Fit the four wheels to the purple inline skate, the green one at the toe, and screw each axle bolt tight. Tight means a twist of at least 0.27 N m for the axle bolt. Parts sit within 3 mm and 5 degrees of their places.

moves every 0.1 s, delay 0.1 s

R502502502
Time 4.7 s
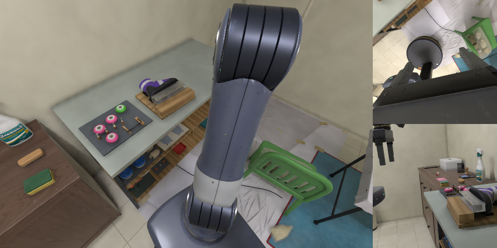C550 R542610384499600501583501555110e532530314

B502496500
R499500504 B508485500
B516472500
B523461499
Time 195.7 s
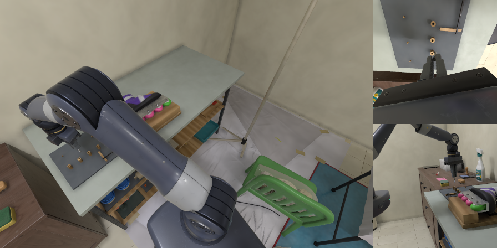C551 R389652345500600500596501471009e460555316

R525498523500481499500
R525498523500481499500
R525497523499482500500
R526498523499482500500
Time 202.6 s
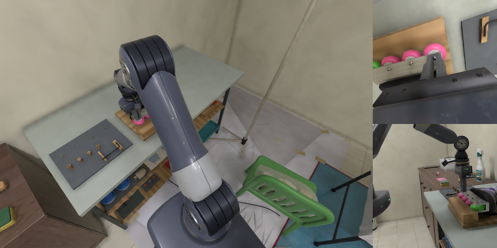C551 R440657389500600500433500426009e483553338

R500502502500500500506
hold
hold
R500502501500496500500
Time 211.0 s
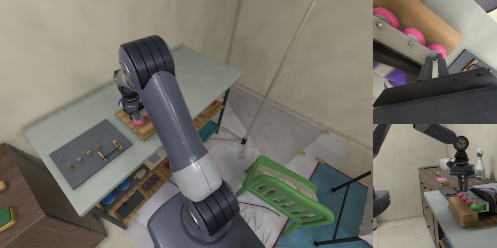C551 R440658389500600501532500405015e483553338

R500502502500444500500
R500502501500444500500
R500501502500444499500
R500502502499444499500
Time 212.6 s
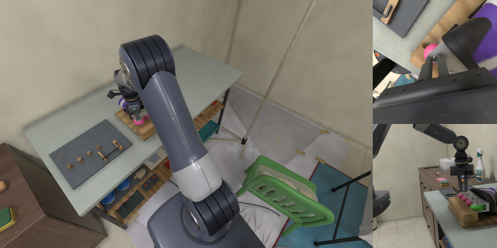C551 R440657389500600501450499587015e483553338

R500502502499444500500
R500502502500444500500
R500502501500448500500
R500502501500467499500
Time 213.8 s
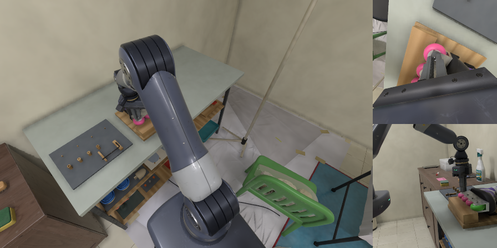C551 R440658389500600500400500502009e483553338

R500502502500544500500
R500502501500554500500
R500502501500556500500
R500502501500556501500
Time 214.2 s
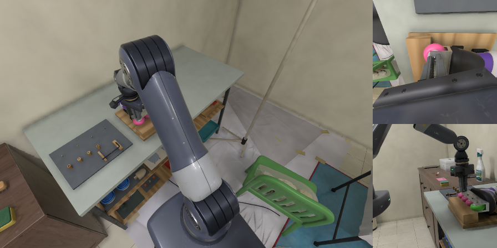C551 R440658389500600500422500562009e483553338

R500502502500556501500
R500502502500556500500
R500502502500556500500
R500502501500556500500
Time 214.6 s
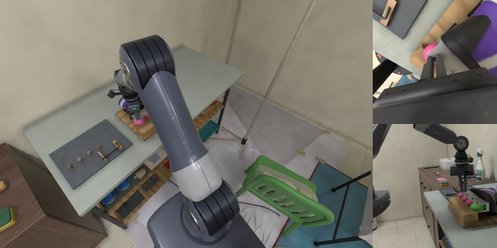C551 R440658389500600500493500600009e483553338

R500502502500556501500
R500502502500556501500
R500502502500556500500
R500502502500556500500
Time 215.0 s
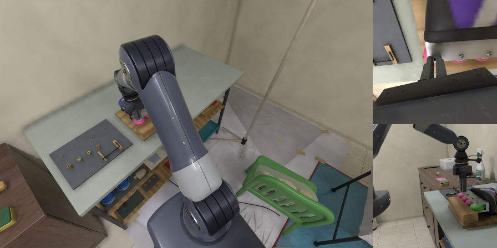C551 R440658389500600500570500572009e483553338

R500502502500556501500
R500502502500556501500
R500502502500556500500
R500502502500556500500
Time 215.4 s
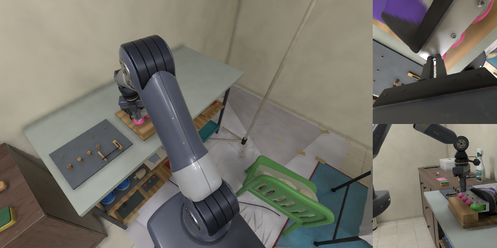C551 R440658389500600500600500497009e483553338

R500502502500556501500
R500502502500556501500
R500502502500556500500
R500502502500555500500
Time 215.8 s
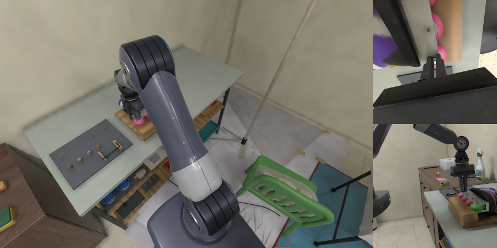C551 R440658389500600500564500423009e483553338

R500502502500555500500
R500502502500556500500
R500502502501556500500
R500502502501556500500
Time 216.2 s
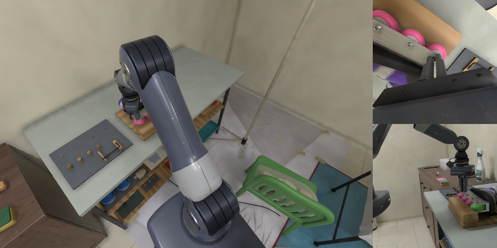C551 R440658389500600500487500401009e483553338

R500502501500552500500
R500502501500533500500
hold
hold
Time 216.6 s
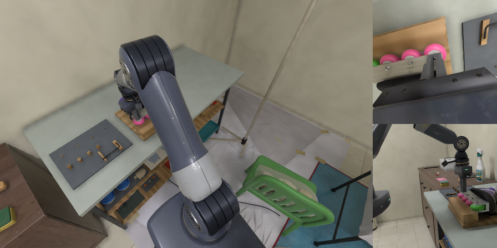C551 R440658389500600500433500426009e483553338

hold
R500502502500500500515
R500502502500500500507
hold
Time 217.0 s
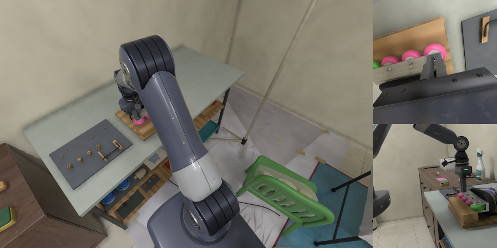C551 R440658389500600500433500426017e483553338

hold
R500502501500487500500
R500502501499465500500
R500501502499450500500
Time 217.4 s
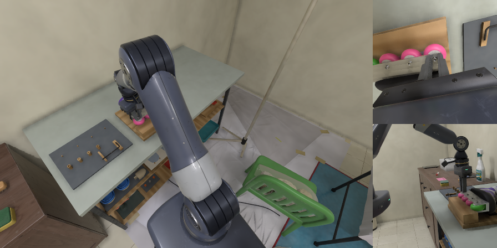C551 R440658389500600500452500412016e483553338

R500502502500445500500
R500502502500444500500
R500502502500444499500
R500502502500444499500
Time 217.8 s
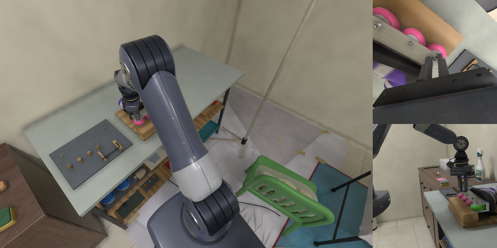C551 R440658389500600501532501405016e483553338

R500502501499444500500
R500501501499445500500
R500501502500444499500
R500502502500444499500
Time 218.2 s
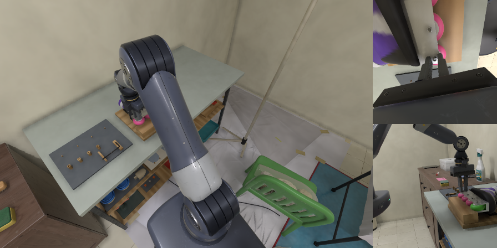C551 R440658389500600501592500460016e483553338

R500502502499444500500
R500502502499444500500
R500502501500444499500
R500502501500444499500
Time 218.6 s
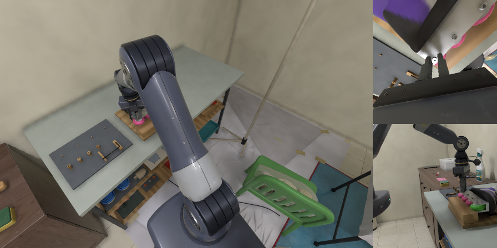C551 R440658389500600501591500542016e483553338

R500502502499445500500
R500502502499445500500
R500502502500444499500
R500502501500443499500
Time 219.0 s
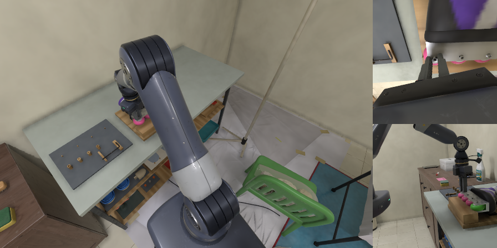C551 R440658389500600500530500595016e483553338

R500502501499444500500
R500502502499444500500
R500502502500445500500
R500502502500444500500
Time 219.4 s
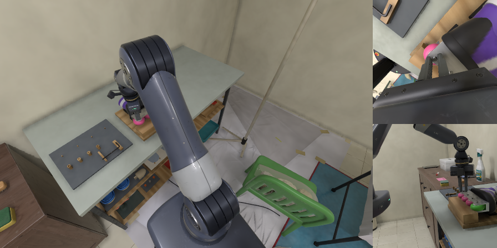C551 R440658389500600500450500587016e483553338

R500502501500443499500
R500502502500444499500
R500502501500444500500
R500501502499457500500
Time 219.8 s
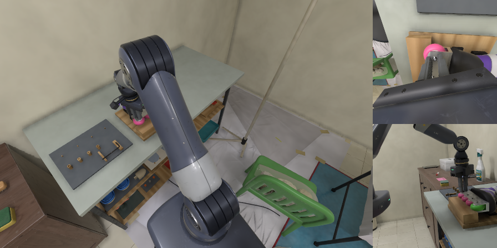C551 R440658389500600500402500520016e483553338

R500501502500479500500
R500502502500494500500
hold
R500502502500500500485
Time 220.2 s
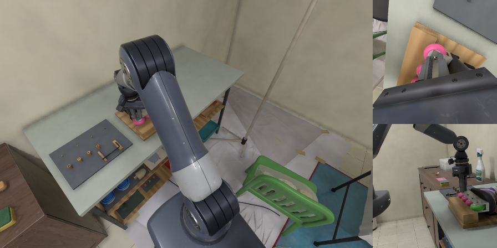C551 R440658389500600500400500501016e483553338

hold
hold
hold
hold
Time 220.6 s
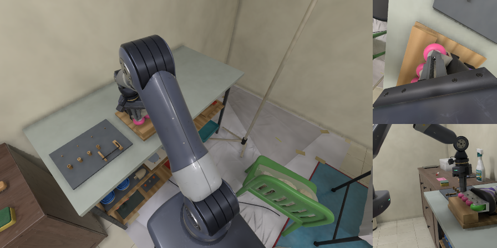C551 R440658389500600501400500501009e483553338

hold
R500502501499513500500
R500502501499535500500
R500502501500550500500
R500502501500555500500
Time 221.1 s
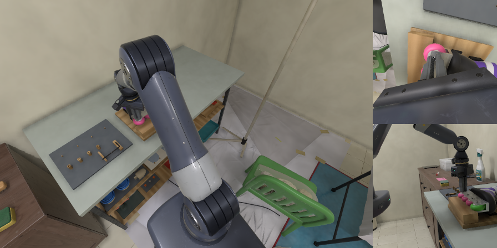C551 R440658389500600500410500544009e483553338

R500502501500556501500
R500502501500557501500
R500502501499556501500
R500502501499556500500
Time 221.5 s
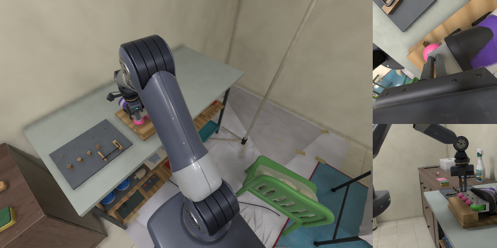C551 R440658389500600500472499596009e483553338

R500502502500556500500
R500502502500556500500
R500502502500555501500
R500502502500556501500
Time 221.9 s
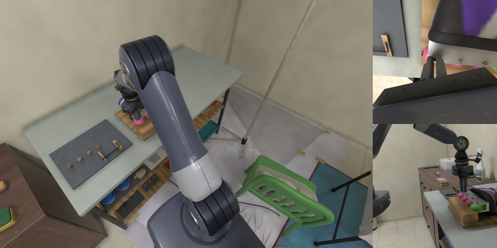C551 R440658389500600500552500585009e483553338

R500502502500556501500
R500502502500556500500
R500502502500556500500
R500502502500555501500
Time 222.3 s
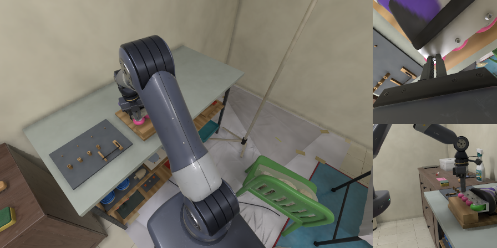C551 R440658389500600500598500518008e483553338

R500502502500555501500
R500502502500556500500
R500502502500556500500
R500502502500556501500
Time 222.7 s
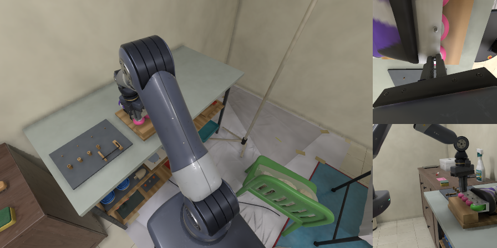C551 R440658389500600500580500439008e483553338

R500502502500556501500
R500502502500556500500
R500502502500556500500
R500502502501556500500
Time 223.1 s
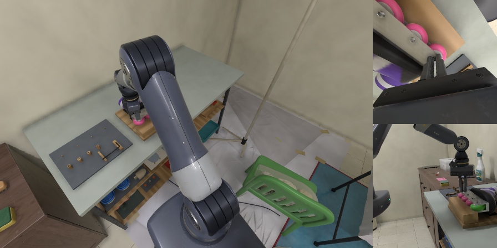C551 R440658389500600500508500400008e483553338

R500502502500556500500
R500502501500556500500
R500502501500543500500
R500502501500521500500
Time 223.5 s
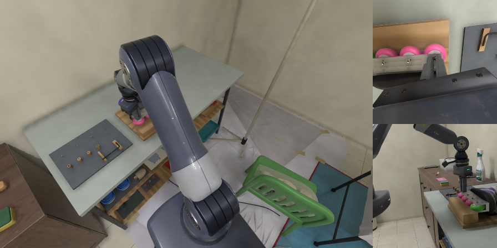C551 R440658389500600500437500422008e483553338

hold
hold
hold
R500502502500499500514
R500502502500500500507
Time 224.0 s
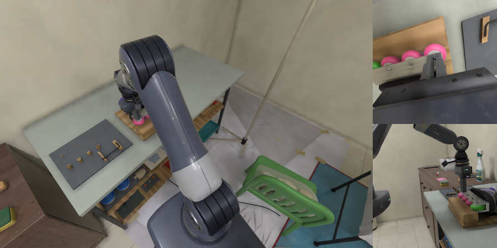C551 R440658389500600500433500426008e483553338

hold
hold
R500502501500487500500
R500502501499465500500
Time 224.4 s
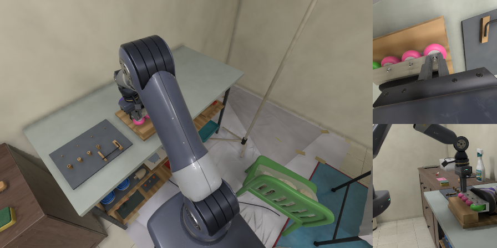C551 R440658389500600500434500425015e483553338

R500501502499449500500
R500502502500445500500
R500502502500444499500
R500502502500444499500
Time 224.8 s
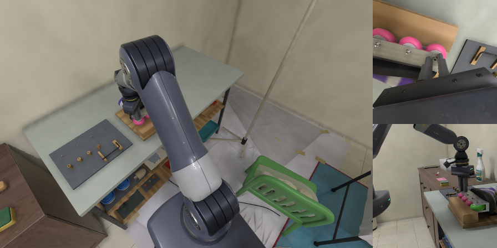C551 R440658389500600500501500400015e483553338

R500502502499444500500
R500502501499444500500
R500502501500444500500
R500502501500444500500
